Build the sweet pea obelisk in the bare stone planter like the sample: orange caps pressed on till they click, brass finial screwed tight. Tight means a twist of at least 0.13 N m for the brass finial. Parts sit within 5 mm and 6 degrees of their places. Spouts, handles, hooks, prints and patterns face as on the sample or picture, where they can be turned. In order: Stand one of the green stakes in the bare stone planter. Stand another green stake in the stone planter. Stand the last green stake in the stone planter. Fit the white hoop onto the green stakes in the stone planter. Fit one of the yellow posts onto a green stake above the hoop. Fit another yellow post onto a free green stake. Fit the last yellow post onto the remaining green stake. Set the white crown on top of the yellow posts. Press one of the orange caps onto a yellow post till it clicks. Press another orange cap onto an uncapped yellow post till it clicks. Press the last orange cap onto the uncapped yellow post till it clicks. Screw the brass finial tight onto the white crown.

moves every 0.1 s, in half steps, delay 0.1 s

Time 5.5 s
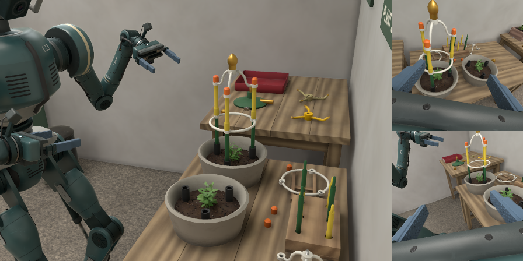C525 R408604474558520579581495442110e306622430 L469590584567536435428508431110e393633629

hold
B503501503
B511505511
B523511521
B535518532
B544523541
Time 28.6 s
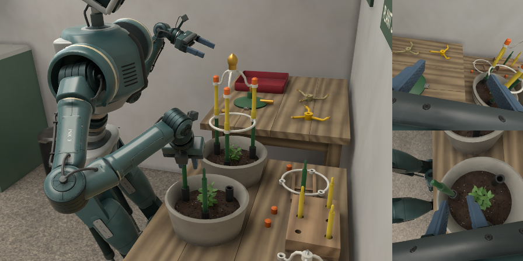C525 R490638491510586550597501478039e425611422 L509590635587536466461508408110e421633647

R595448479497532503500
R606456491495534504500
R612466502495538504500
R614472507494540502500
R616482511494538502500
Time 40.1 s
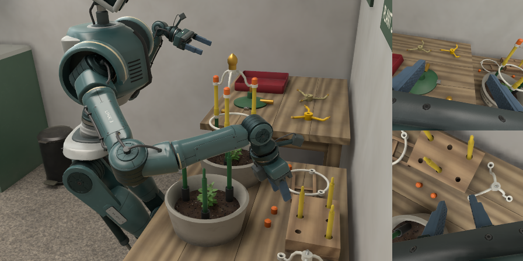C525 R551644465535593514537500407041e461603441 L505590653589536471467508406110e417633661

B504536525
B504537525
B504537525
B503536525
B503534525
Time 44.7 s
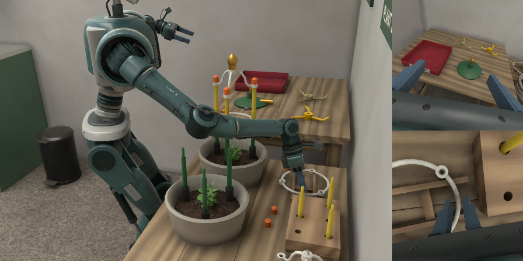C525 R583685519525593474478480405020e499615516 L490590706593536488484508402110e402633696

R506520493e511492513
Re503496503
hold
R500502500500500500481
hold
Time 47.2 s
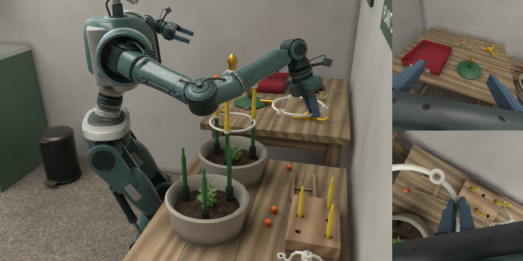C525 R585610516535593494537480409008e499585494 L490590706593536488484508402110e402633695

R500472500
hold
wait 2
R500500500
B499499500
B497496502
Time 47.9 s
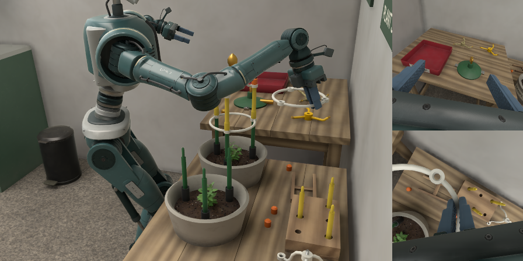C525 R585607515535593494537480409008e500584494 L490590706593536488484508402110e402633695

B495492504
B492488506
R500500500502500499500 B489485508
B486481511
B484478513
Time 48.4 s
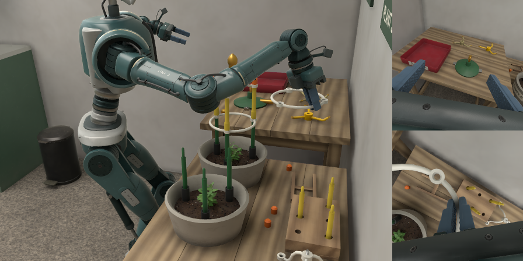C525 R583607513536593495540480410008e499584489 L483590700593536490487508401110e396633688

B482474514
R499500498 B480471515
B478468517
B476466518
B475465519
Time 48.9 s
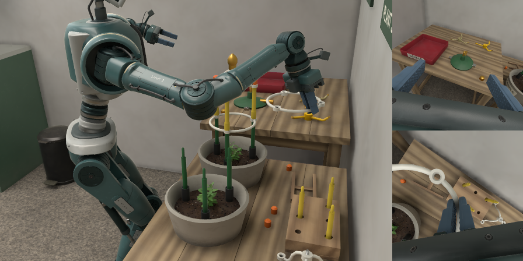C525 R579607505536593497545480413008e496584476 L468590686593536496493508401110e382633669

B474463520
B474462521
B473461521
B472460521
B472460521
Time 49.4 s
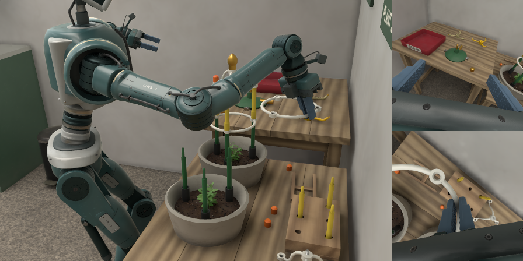C525 R574607495536593500551480417008e494584460 L450590667593536503500508400110e365633643

B473461521
B474462521
B475463520
B475464519
B477467518
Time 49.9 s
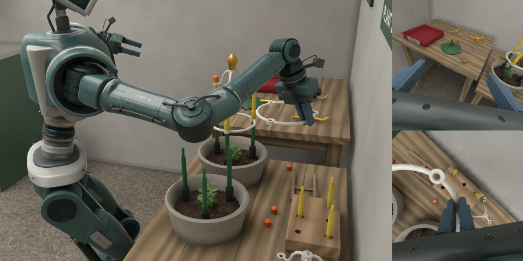C525 R570607485536593503558480421008e493584444 L434590647593536510508508401110e351633617

B479470516
B481472515
B482475514
B484478512
B487482509
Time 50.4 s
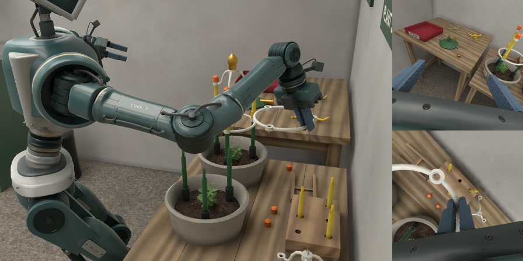C525 R568607477536593505562480424008e493584433 L423590632592536515513508401110e342633597

B490486507
B493490506
B495494504
hold
hold
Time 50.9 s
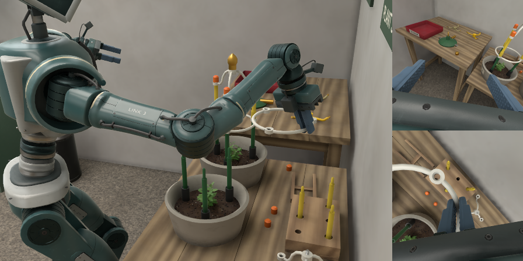C525 R567607475536593505563480425008e493584429 L419590627592536517515508401110e339633591

hold
hold
hold
R500500500
R500506500e500506500 L500508500e500506500
R500518500e500518500 L500518500e500518500
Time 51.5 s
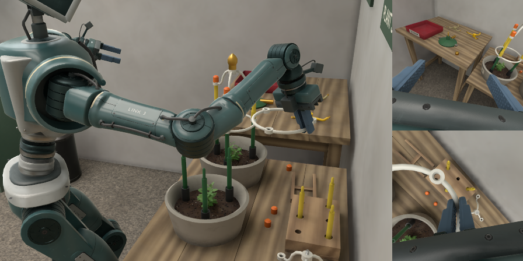C525 R567607475536593505563480425008e493584429 L419590627592536517515508401110e339634591

R500532500e500532500 L500532500e501532502
R500542500e500542500 L500542500e499542498
R500552500e499548498 L500552500e501548491
R500550500e499546498 L500552500e501548491
R500548500e499546498 L500548500e500546494
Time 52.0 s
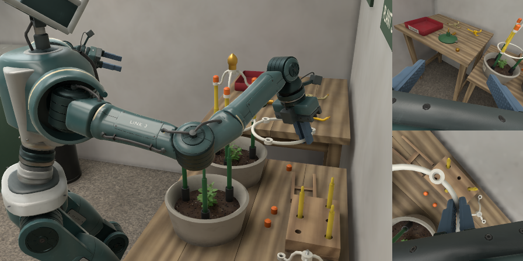C525 R567618475535593505563480425008e493595429 L419601627592536517515508401110e339645589

R500544500e500544500 L500544500e499542498
R500542500e500542500 L500542500e500542500
R500542500e500542500 L500540500e501542502
R500540500e500540500 L500540500e501540502
R500540500e500540500 L500540500e501540502
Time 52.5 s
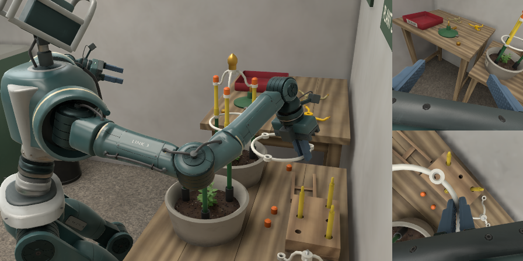C525 R567629475535593505563480425008e493607428 L419613627592536517515508401110e339656589

R500538500e500540500 L500538500e499540503
R498538501e500540500 L500538500e499540503
R498538501e500540500 L500540500e499540503
R500540500e500542500 L500540500e501542502
R500536500e501540502 L500536500e500538506
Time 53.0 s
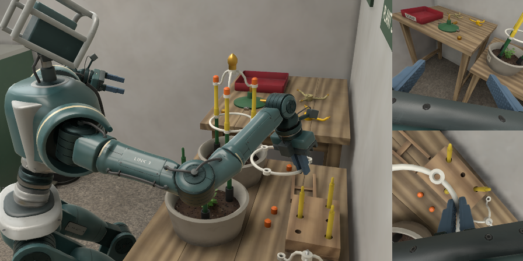C525 R567640475536593505563480425008e493618428 L419623627592536517515508401110e339667589

R500524500e501532504 L500524500e499530513
R500510500 L498512501e500516511
Le501504502
L500500500
hold
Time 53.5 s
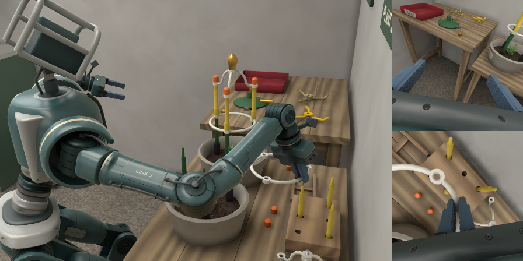C525 R567644475536593505563480425008e493622429 L419627627592536517515508401110e339671591

hold
R494476496500496500500
R488450490500490500500
R475426486500484500500
R463418487500478500500
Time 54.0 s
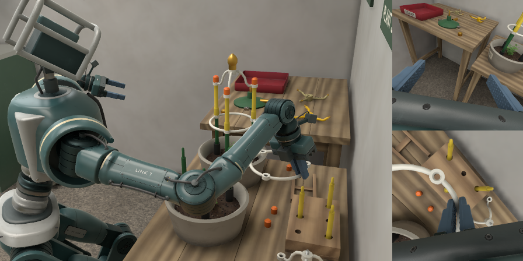C525 R565637474535593507567480428008e493618427 L419627627592536517515508401110e339671591

R449422490500472500500
R437434497500470500500e487474466
R421456507501470502500e478478455
R410474516501468502500e475480452
R402494523501466502500e470492449
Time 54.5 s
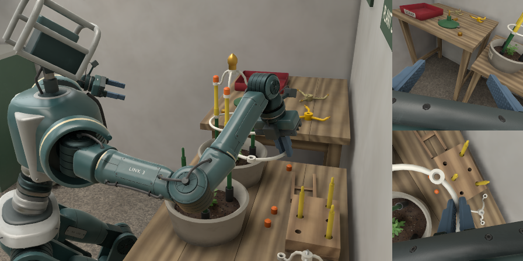C525 R551621473533593515581480446008e490613419 L419627627592536517515508401110e339671591

R398508531501466502500e473500459
R400518536501470502500
R409524537501474502500
R429524532501482502500
R450518521501490502500
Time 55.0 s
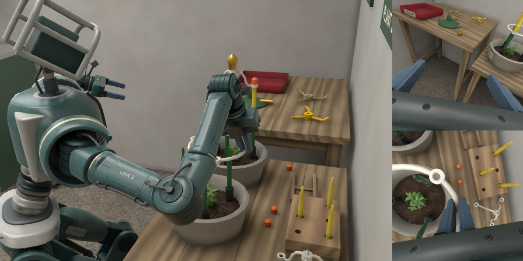C525 R524624481528593524594479472008e483613409 L419628627592536517515508401110e339671591

R475510512
R491504505501498502500
hold
hold
hold
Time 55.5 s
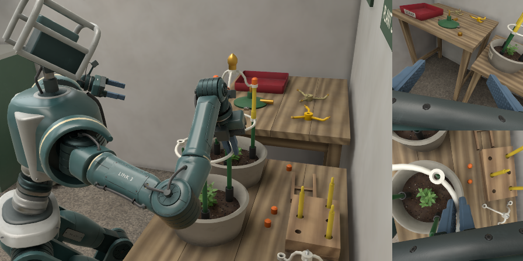C525 R519625483526593525595480475008e483613409 L419627627592536517515508401110e339671591

hold
hold
R501502502
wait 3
R500504506500502500500
R501508515503506501500
R502514516501506502500
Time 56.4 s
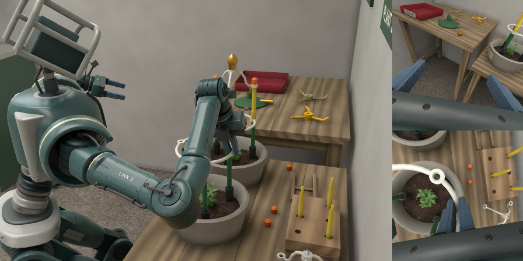C525 R519626484526593525594480474008e484614410 L419627627592536517515508401110e339671591

R501518513501506502500
R500520506
R499520503
R499520498
R499520498
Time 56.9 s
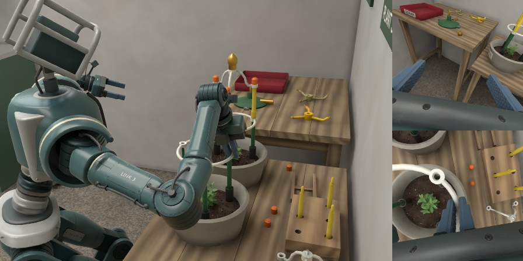C525 R519631486526593525594481470008e484616410 L419628627592536517515508401110e339671591

R500526500
R500532500
R500532500
R498524501
R498514501
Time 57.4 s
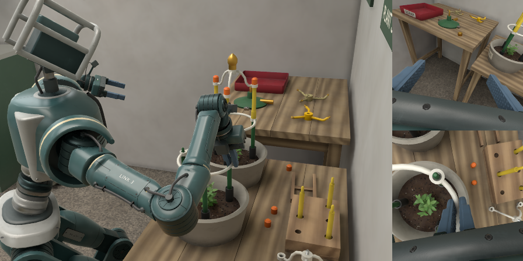C525 R519639486526593525594481470008e482618408 L419628627592536517515508401110e339671591

hold
hold
R500500500
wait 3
R500500500500500500510
R500502500500500500509
hold
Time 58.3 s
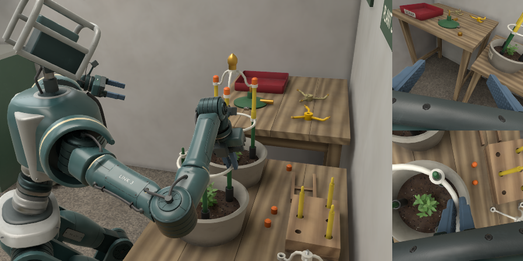C525 R519639486526593525594481470016e482618408 L419628627592536517515508401110e339671591

hold
R502492499500502500505
R503476497500504500500
R511460496503510501516
R530450495505518502500
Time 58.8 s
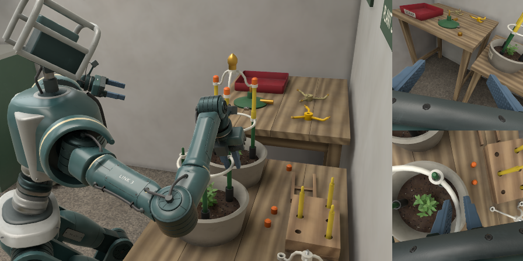C525 R519637486527593524593481469022e482617408 L419628627592536517515508401110e339671591

R551452493506524504509
R567470491507526506500
R579494487507528506500
R589522481507532506500
R592544477507534506500
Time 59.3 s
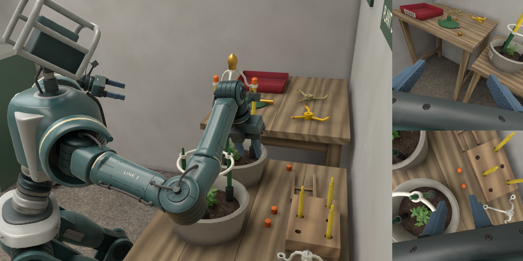C525 R536629483528593523584488447040e487616415 L419628627592536517515508401110e339671591

R590562478508536505500
R586572480508536505500
R580576484508534505500
R568572489506532504500
R552558495505524502500
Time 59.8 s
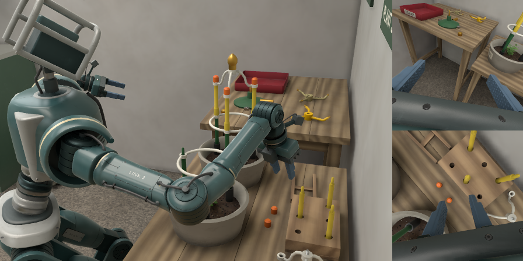C525 R559645478529593521563498423040e490621421 L419628627592536517515508401110e339671591

R534538500503516501500
R515518501
hold
hold
hold
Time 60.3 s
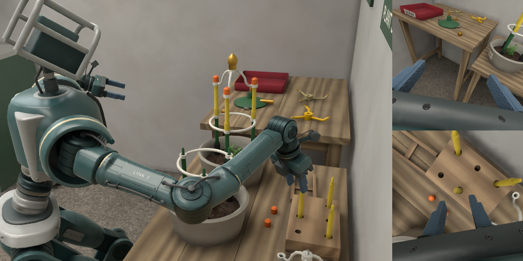C525 R565652478530593520555500417040e491623424 L419628627592536517515508401110e339671591

R508526505500500500495
R517550511500500500490
R522568513
R522566513500500500496
R518558512
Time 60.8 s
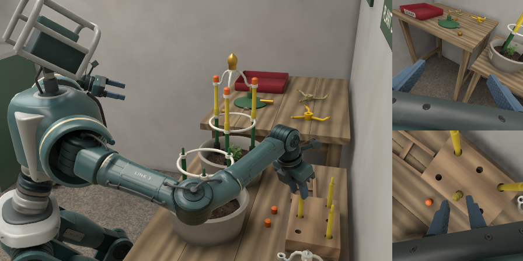C525 R568663480529594520555500417026e492627428 L419628627592536517515508401110e339671591

R512542510
R508524505
R503508501
hold
R499498498500500500474
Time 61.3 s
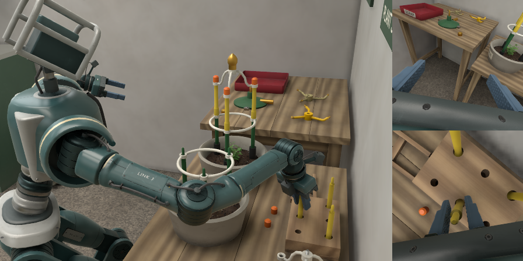C525 R571670482530593520555500417026e492629430 L419628627592536517515508401110e339671591

R500500500
hold
hold
hold
hold
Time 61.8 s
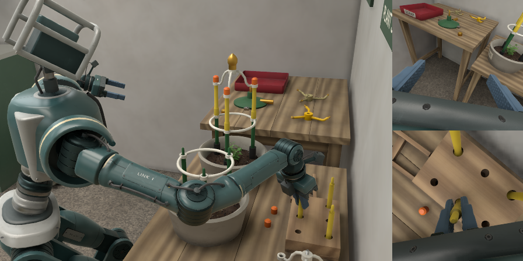C525 R571670482529594520555500417013e492629430 L419628627592536517515508401110e339671591

R500474500
R500448500
R497436499
R491438499500502500500
R474432493
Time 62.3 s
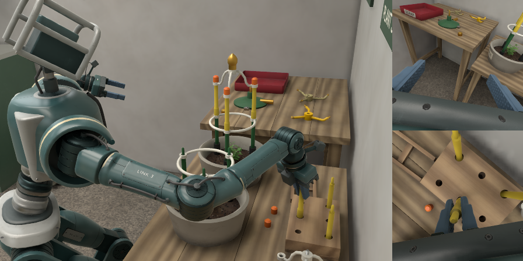C525 R570660482530593520555500417013e493625430 L419628627592536517515508401110e339671591

R453424490500504500500
R439418485500508500500
R432414485500510500500
R430414484501512502500
R428414485501516502500
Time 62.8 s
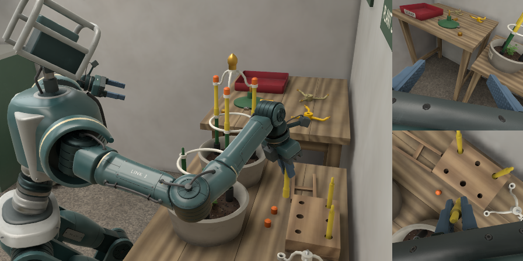C525 R554637478532593517549500413013e490618420 L419628627592536517515508401110e339671591

R426414486501518502500
R424414486500518500500e488464475
R421416485500518500500e487448471
R420420486501518502500e480438471
R416426487501518502500e478438472
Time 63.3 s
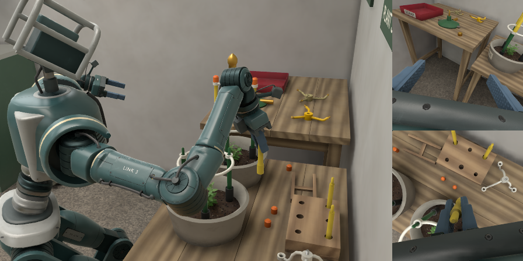C525 R536617474534593513535500406013e487610414 L419627627592536517515508401110e339671590

R410434488501518502500e479444478
R402448491501516502500e473448474
R398464490501514502500e468452472
R394486492501510502500e464462469
R399506494501506502500e467478470
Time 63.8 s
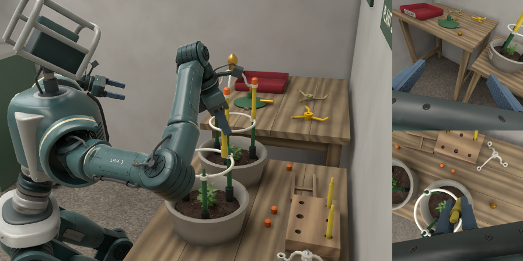C525 R508603471536593508521500402013e478593405 L419627627592536517515508401110e339671591

R419518495501504502500e476494477
R442518499e487500488
R470510501
R489504500
hold
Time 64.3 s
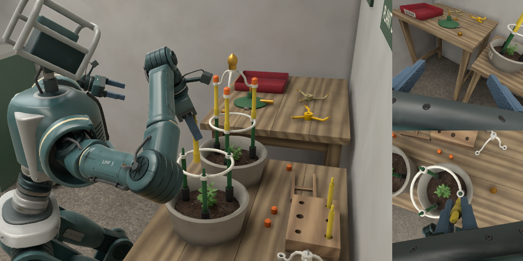C525 R494606470535593507519500402013e475593401 L419628627592536517515508401110e339671591

hold
R511504502
R523510504498500501500
R525516503
R518520502
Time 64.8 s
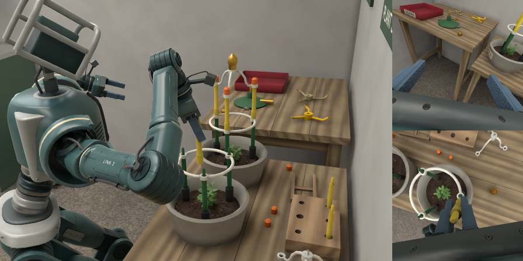C525 R498608471535594506519500402013e475594402 L419628627592536517515508401110e339671591

R509520501500500500500
R503520501
R500520500
R500520500
R500524500
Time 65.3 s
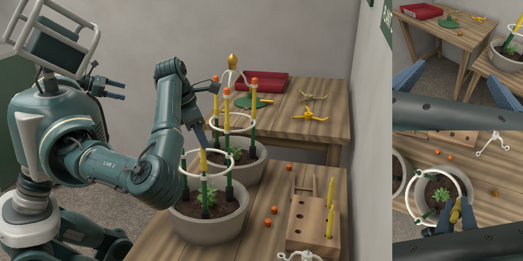C525 R499613471535594506519500402013e475595401 L419628627592536517515508401110e339671591

R500532500
R500536500
R500534500
hold
hold
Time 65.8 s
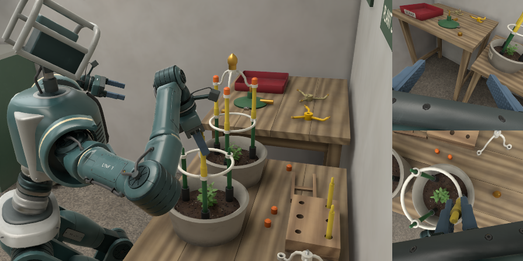C525 R499618471536593507519500402013e474598399 L419628627592535517515508401110e339671590

R502520499
hold
R502518499
R502512499
R502504499499500503510
R500504500499500503509
hold
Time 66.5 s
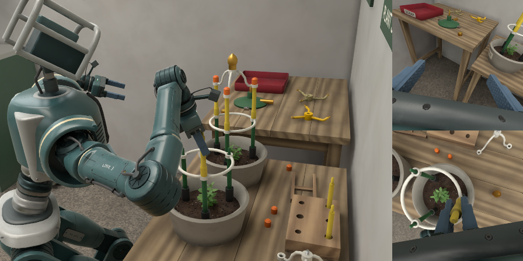C525 R499618471535594507518500402023e474598399 L419628627592536517515508401110e339671591

R500500500
R500496500500500500503
R501490497
R507482497500500500512
R535478497
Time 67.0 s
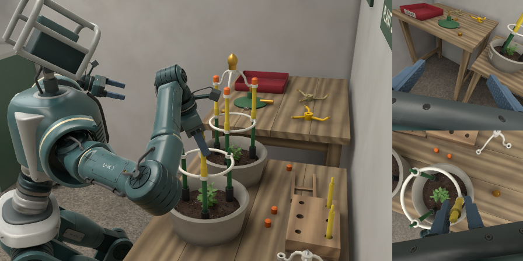C525 R500616471534594507518500402034e474597400 L419627627592536517515508401110e339671591

R566478498500500500506
R591480497
R602482497499500498500e519488523
R606484498
R608486497500500496500
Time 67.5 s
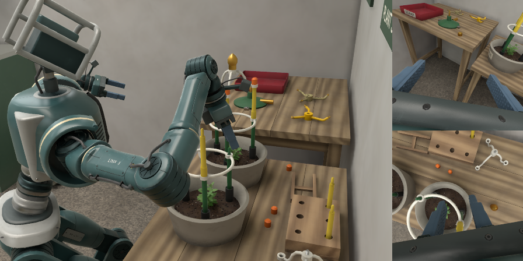C525 R523611470534594507519500402040e479595405 L419627627592536517515508401110e339671590

R609496494500500496500
R609504492500500494500
R603516488500500494500
R597528484
R583548481500500496500
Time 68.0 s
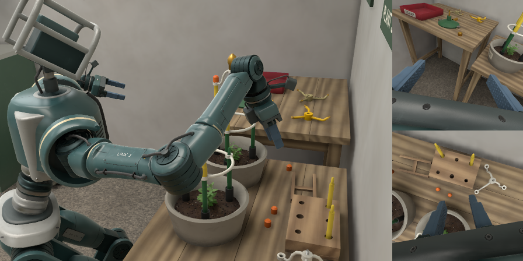C525 R550613468537593507519500402040e485595413 L419628627592536517515508401110e339671590

R565564479
R548580475502500495500
R539592472502500495500
R535598474500500496500
R537596475e495522491
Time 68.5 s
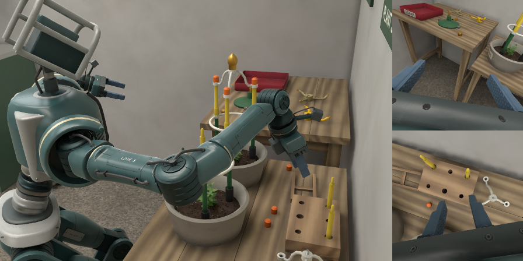C525 R564635461540591508519500402040e485603411 L419627627592536517515508401110e339671590

R546586476
R553574477501500497500
R547556484
R537536490
R522516496
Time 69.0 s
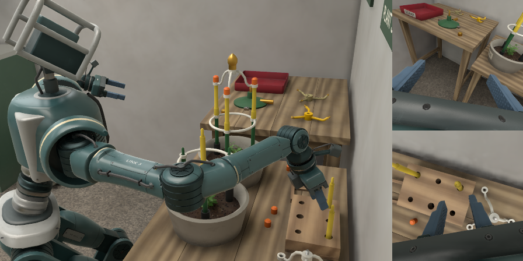C525 R576652456541591508519500402040e488608415 L419627627592536517515508401110e339671591

hold
hold
hold
hold
R511524502500500500495
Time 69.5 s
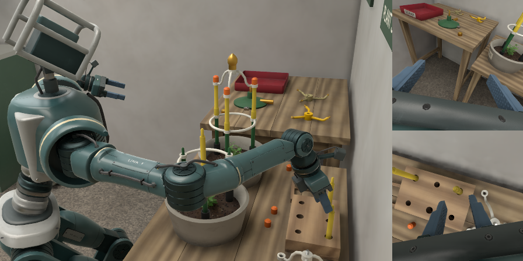C525 R577653456541591508519500402040e488608416 L419628627592536517515508401110e339671591

R523550504498500501490
R530566506
R530564506500500500494
R526556505
R519544504
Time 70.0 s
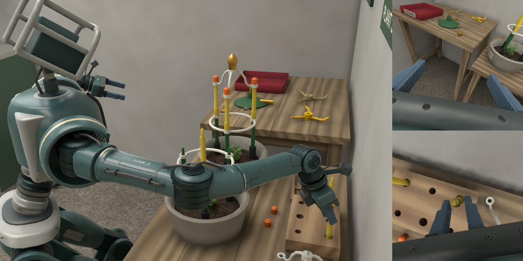C525 R584667457541591508518500402025e492613424 L419628627592536517515508401110e339671591

R509522501
R503506501
R500500500
R500500500500500500475
hold
R500500500
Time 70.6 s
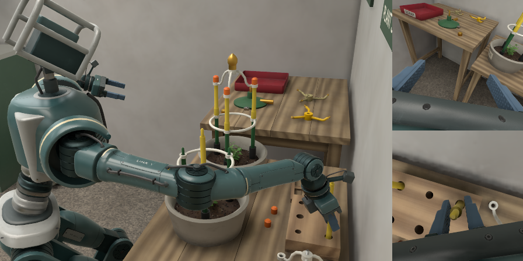C525 R585670458541591508518500402021e493615426 L419628627592536517515508401110e339671591

hold
hold
hold
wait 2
R500476500
R500452500
